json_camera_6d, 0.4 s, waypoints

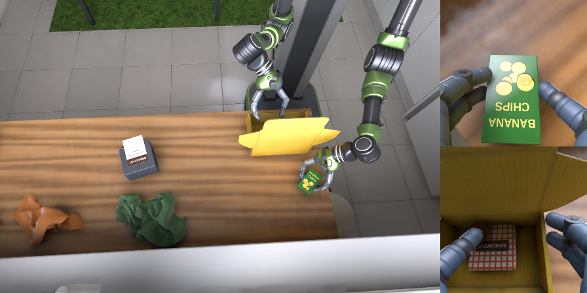R 176 -116 976, 7 94 34, -99 10 -5, 68, tips 0 -43 146, 12 42 147, -12 42 147. L 340 133 1042, -40 75 53, -72 -61 32, 49, tips 0 34 145, 12 -31 146, -12 -34 147. Base. Camera 1040, 1 -40 -92
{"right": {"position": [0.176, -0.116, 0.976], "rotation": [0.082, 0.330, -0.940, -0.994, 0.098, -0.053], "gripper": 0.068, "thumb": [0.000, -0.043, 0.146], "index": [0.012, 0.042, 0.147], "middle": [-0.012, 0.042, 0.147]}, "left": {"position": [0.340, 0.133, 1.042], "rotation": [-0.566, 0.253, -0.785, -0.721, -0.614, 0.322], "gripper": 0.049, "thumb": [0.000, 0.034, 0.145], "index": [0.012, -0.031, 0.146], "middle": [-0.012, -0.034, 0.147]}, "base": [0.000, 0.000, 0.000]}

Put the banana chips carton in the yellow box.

{"right": {"position": [0.176, -0.117, 0.976], "rotation": [0.085, 0.329, -0.941, -0.994, 0.095, -0.057], "gripper": 0.068, "thumb": [0.000, -0.044, 0.146], "index": [0.012, 0.042, 0.147], "middle": [-0.012, 0.042, 0.147]}, "left": {"position": [0.429, 0.096, 1.024], "rotation": [-0.437, 0.349, -0.829, -0.848, -0.467, 0.250], "gripper": 0.034, "thumb": [0.000, 0.029, 0.144], "index": [0.012, -0.030, 0.146], "middle": [-0.012, -0.029, 0.146]}, "base": [0.000, 0.000, 0.000]}
